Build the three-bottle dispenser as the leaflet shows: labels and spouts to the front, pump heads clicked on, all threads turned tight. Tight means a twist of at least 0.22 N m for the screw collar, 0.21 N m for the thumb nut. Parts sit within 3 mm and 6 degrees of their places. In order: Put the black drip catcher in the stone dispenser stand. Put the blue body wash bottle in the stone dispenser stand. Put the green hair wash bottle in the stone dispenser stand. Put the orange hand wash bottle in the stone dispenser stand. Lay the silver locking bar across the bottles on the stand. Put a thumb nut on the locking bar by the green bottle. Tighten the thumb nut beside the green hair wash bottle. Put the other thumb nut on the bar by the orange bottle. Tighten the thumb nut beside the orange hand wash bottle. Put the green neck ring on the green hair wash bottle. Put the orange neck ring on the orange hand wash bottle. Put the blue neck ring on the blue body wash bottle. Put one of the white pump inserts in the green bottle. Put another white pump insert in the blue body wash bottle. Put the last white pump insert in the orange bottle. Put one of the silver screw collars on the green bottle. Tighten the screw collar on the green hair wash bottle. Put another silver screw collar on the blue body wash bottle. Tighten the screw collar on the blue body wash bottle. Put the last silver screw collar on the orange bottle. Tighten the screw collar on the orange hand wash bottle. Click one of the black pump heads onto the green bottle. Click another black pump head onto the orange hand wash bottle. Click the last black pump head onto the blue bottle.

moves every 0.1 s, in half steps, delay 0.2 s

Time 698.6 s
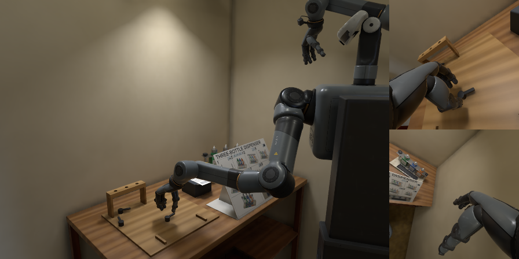C513 R640488563535592482490522597096t517487622i529606623m506607625r482607621e701466508 L475642512500600500586500449037t517480624i526426625m506427625r487460567e568585447

L493546497
L497542499
L500534500
L502522499
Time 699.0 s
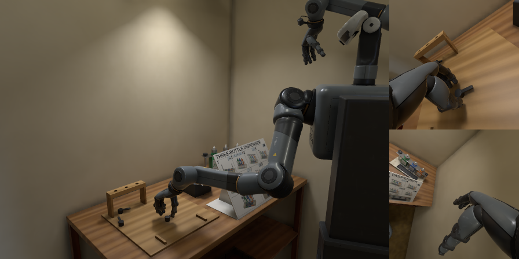C513 R640488563535592482490522597096t517487622i529606623m506607625r482607621e701466508 L474649511500600500586500449037t517480624i526426625m506427625r487460567e568587450

L502510499
Li500499500
L502510499
hold
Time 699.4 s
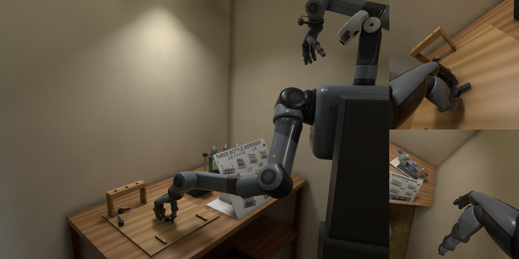C513 R641488563535592482490522597096t517487622i529606623m506607625r482607621e701466508 L474653511499600501586501449037t517480624i526427625m506427625r487460567e568588451

L502508499t500496500i500503500m500503500
L502504499t500491500i499508500m500508500
L502498499t500497500i500503500m500502500
Lt501494499i500504499m500503499r500500499
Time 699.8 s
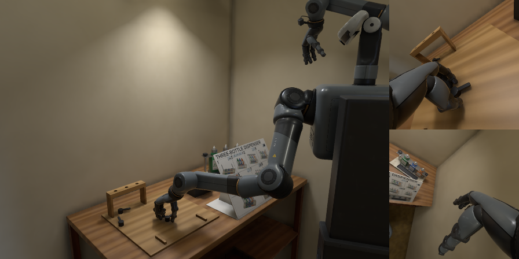C513 R641488563535592482490522597096t517487622i529606623m506607625r482607621e701466508 L474653511499600501586501449036t516480624i526427625m506427625r487460567e568588451

Lt501490498i500505499m500505499r500500497
Lt501487497i499507499m500507498
Lr500500497
Lt501492498i500505499m500504499r500500497
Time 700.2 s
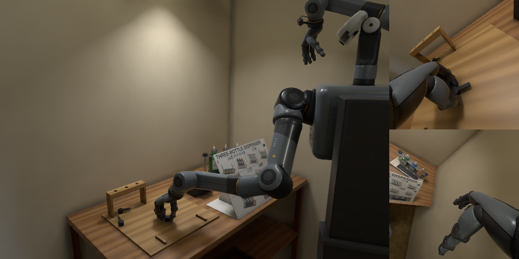C513 R640488563535592482490522597096t517487622i529606623m506607625r482607621e701466508 L474653511500600500586500450021t517471623i525432624m506434624r487460566e568588451

Li500505499m500504499r500500497
Li500506499r500500497
Lt501491498m500505499r500500497
hold
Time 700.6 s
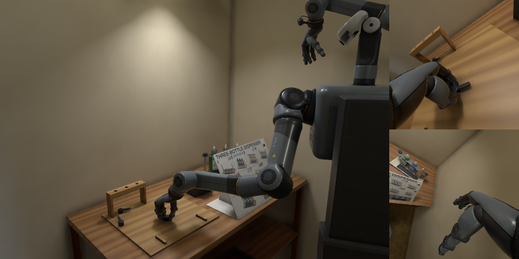C513 R640488563535592482490522597096t517487622i529606623m506607625r482607621e701466508 L474653511500600500586500449015t517467622i525435624m506436624r487460562e568588451

Li500506499r500499498
L500498500
L500496500t501490497i499507498m500505498r500499499
L500492500
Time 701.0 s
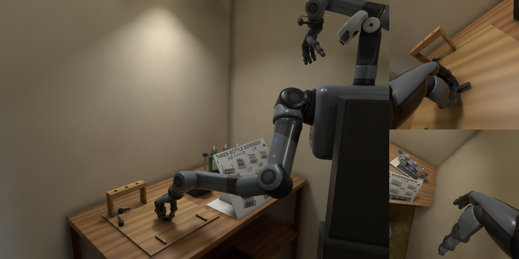C513 R640488563535592482490522597096t517487622i529606623m506607625r482607621e701466508 L474653511500600500586500449015t517467623i525435625m506437624r487460559e568588451

L500476500500504500500r500499499
L501458502500510500500
L507442515500522500500
L516432532500530500500
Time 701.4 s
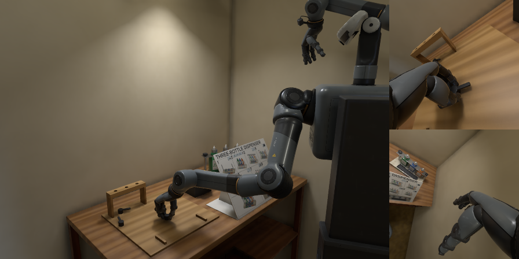C513 R640488563535592482490522597096t517487622i529606623m506607625r482607621e701466508 L474650511500600500586500448015t517467623i525436625m506437624r487458557e568587450

L525436550500534500500
L532450565502536499500
L535458573501538497500
L535464577501538497500
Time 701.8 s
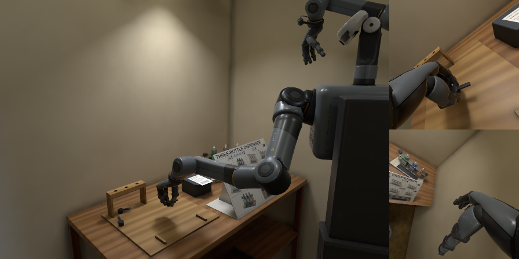C513 R640488563535592482490522597096t517487622i529606623m506607625r482607621e701466508 L477637518499600500573500432015t517467623i525436624m506437624r487458557e563580444

L535468577500536500500
L537472576500536500500
L538474578502536499500
L538474578502536499500
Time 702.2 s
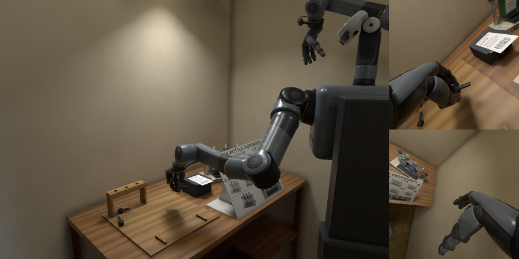C513 R640488563535592482490522597096t517487622i529606623m506607625r482607621e701466508 L486629535500600500551500414014t517467623i525436624m506437624r487458557e555576446

L539476579502536499500
L539478579502536499500
L538478578500536500500
L538478578500536500500
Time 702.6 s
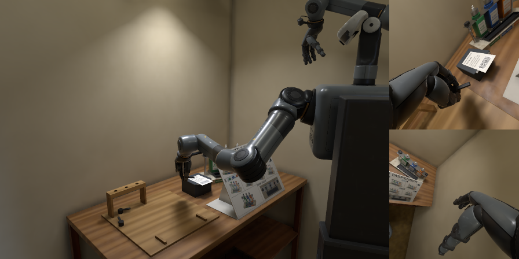C513 R640488563535592482490522597096t517487622i529606623m506607625r482607621e701466508 L495624552500600500525500403014t517467623i525436624m506437624r487458557e545573453

L539478579500536500500
L539476579502536499500
L539476579502534499500
L539478579500536500500
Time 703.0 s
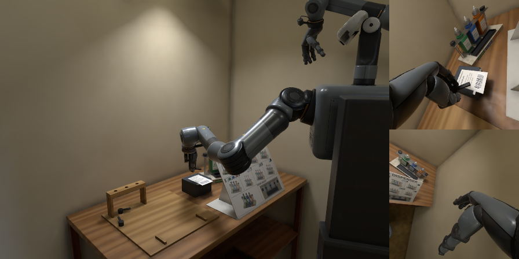C513 R640488563535592482490522597096t517487622i529606623m506607625r482607621e701466508 L503619569500600500498500400014t517467623i525436624m506437624r487458557e536571464

L539478579500536500500
L541476578502536499500
L540476577503536501500
L539476579501536502500
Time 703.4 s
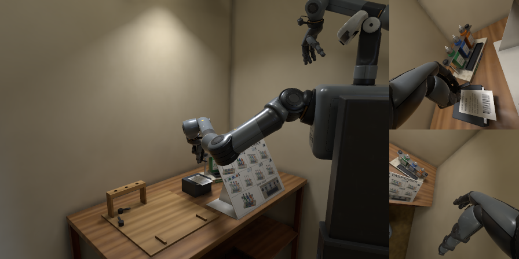C513 R640488563535592483490522597096t517487622i529606623m506607625r482607621e701466508 L512615587500600499470499404014t517467623i525436624m506437624r487458557e529569481

L541478578500536500500
L541476578502536499500
L541476578502536499500
L541478578500536500500
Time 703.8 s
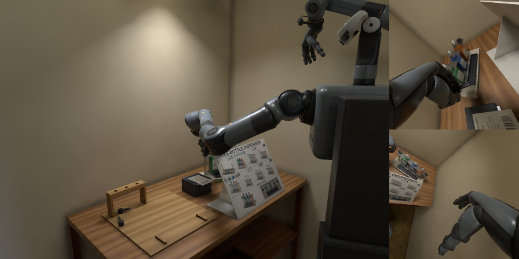C513 R640488563535592483490522597096t517487622i529606623m506607625r482607621e701466508 L521610604500600500445500416014t517467623i525436624m506437624r487458557e527566500

L540478577500534500500
L538478573500532500500
L529490553501524502500
L519502533503516501500
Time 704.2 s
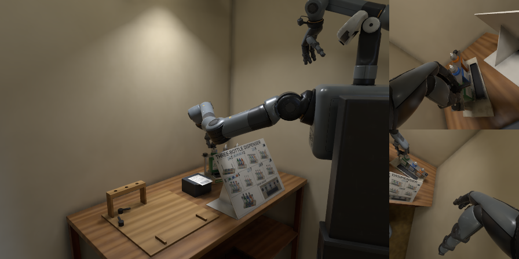C513 R640488563535592483490522597096t517487622i529606623m506607625r482607621e701466508 L530606621500600500424500434014t517467623i525436624m506437624r487458557e531562523

L509504513
L501500502
hold
hold
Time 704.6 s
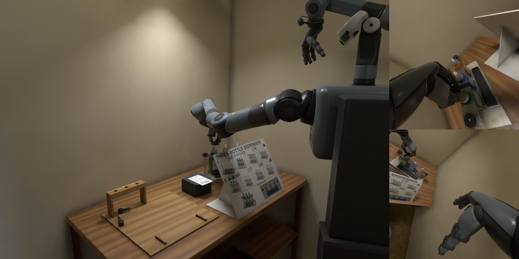C513 R641488563535592482490522597096t517487622i529606623m506607625r482607621e701466508 L534605630500600500417500445014t517467623i525436624m506437624r487458557e537559535

L497502502498500494500t502487496i499508498m500506498r500499500
L495506503498500489500t503478492i499512496m500510496
L498506504499500491500t503476491i499514496m500511496
L498504501498500494500
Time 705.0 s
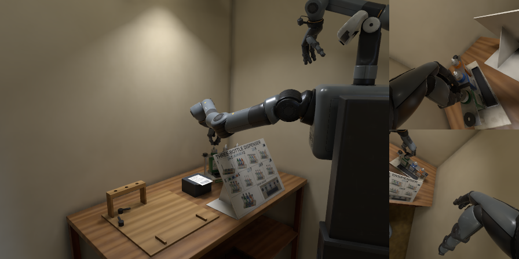C513 R640488563535592482490522597096t517487622i529606623m506607625r482607621e701466508 L533605630502600500417501445014t517467623i525436624m506437624r486458557e537559535

L499508498i499514495
L500510500
L501508502
L501506502
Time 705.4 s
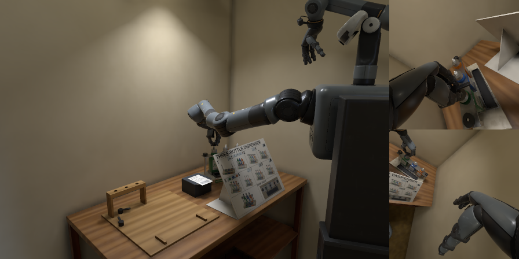C513 R640488563535592482490522597096t517487622i529606623m506607625r482607621e701466508 L533607630507600499417505445013t517466623i525436625m506438624r486457557e539559538

L502506503
L500506504
hold
L502504499
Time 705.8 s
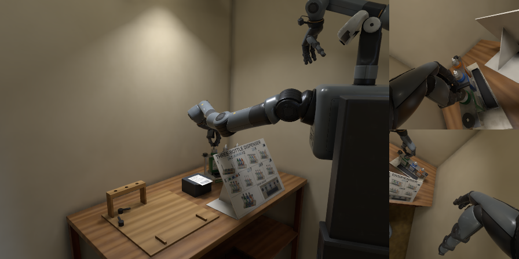C513 R641488563535592483490522597096t517487622i529606623m506607625r482607621e701466508 L533607630506600499417505445013t517467623i525436624m506438624r486457557e539559539

hold
L502504499
hold
hold
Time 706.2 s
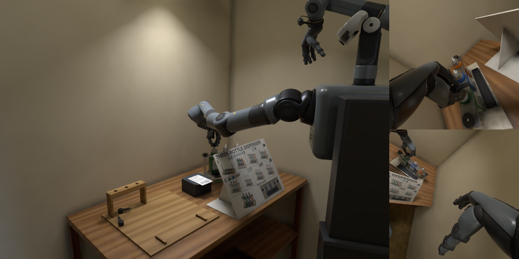C513 R640488563535592482490522597096t517487622i529606623m506607625r482607621e701466508 L533608631506600499417505445013t517467623i525436624m506438624r486457557e539559539

L502508499
L502514499
L501518497
L501520497
L499524498
L499526498
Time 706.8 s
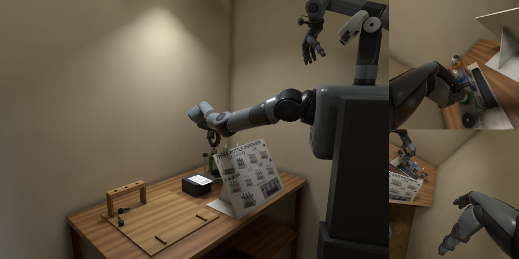C513 R641488562535592483490522597096t517487622i529606623m506607625r482607621e701466508 L533608630506600500417505445013t517467623i525436624m506438624r486457557e539560539

L501526497
hold
hold
L499512498
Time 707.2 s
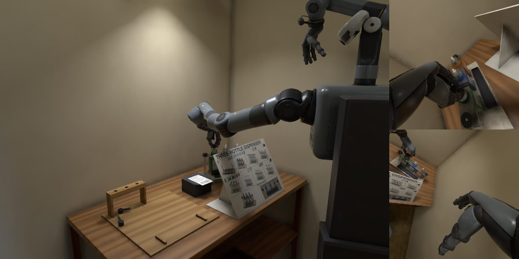C513 R641488562535592483490522597096t517487622i529606623m506607625r482607621e701466508 L533610630507600500417505445013t517466623i525436624m506438624r486457557e540560539

L499504498
L499498498
L501492497
L501492497
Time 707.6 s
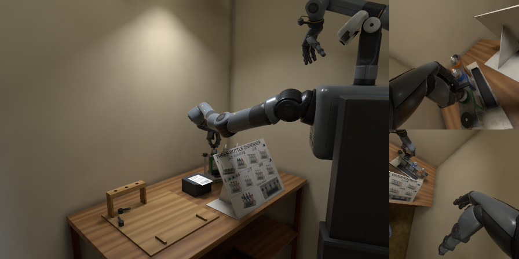C513 R641488563535592482490522597096t517487622i529606623m506607625r482607621e701466508 L533610630506600499417505445013t517466623i525436624m506438624r486457557e540560539

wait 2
L501496497t503482494i499511497m500508497
Lt501494498i500504499m500503499
L501498497t500501500i500499500m500499500
Lt500501500i500499500
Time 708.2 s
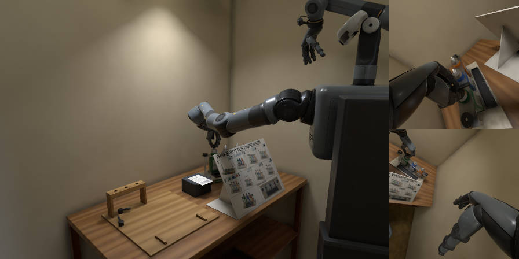C513 R640488563535592482490522597096t517487622i529606623m506607625r482607621e701466508 L533609630506600499417505445014t517467623i525436625m506438625r486457557e539560538

Lt500502500i500499500m500499500
L502498499t500502500i500498500m500498500
L502492499t500507500i501495500m500494500r500501501
L502484499t500508500i501493499m500492499r500501505
L499476498i500496500m500494500r500502507
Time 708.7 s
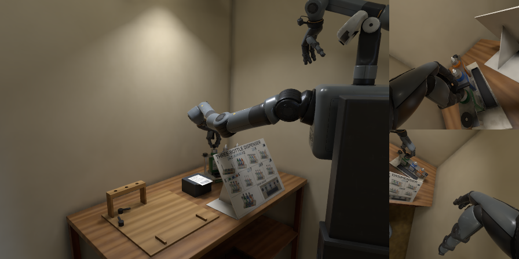C513 R640488563535592482490522597096t517487622i529606623m506607625r482607621e701466508 L533609630507600499417505444019t517469623i525433625m506435625r486457557e539560538

L500474500i500499500m500498500r500502507
L500478500
L501482502i500501500r500500503
L500490500t500501501
